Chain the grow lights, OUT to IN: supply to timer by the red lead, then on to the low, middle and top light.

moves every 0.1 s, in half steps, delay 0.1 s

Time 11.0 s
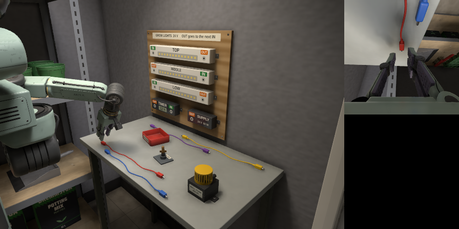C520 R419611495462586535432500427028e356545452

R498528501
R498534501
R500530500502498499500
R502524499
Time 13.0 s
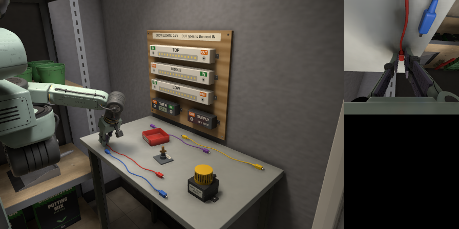C520 R419619495462586535433500426013e356550454

R503424508500508500500
R504410517498516501500
R510400527498526501500e493458478
R517398537500534500500e495460477
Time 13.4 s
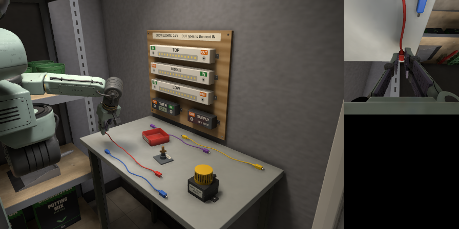C520 R420602497465586538427500432013e355542451

R529400541500542500500e498466482
R539404542500548500500
R557414537502552499500
R574426531502556499500
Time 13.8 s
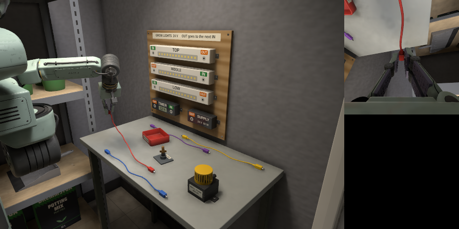C520 R427581505479586546409500458013e354535447

R591446520501558502500e530494521
R604464510501558502500e539498527
R612482500502556499500e539508532
R612500493501554497500e542518535
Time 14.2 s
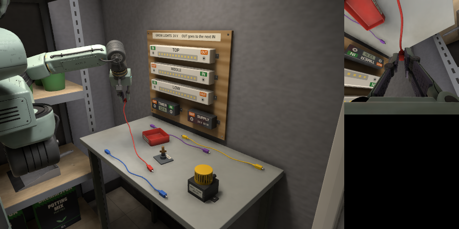C520 R447571509499586551400499499013e361534452

R609518485502552499500e542524535
R607530479500550500500e544528536
R601542473500544500500e543532534
R598550468499542498500e542534532
